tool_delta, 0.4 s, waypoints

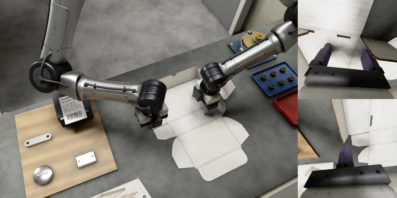R 23 778 381, 0 100 0, 91 0 42, 0. L 235 852 509, 0 100 0, 41 0 -91, 83. Base. Camera 866, 2 85 52, 100 -2 0

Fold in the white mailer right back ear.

R481494564500500500500 L500500509500500500501 B500500500
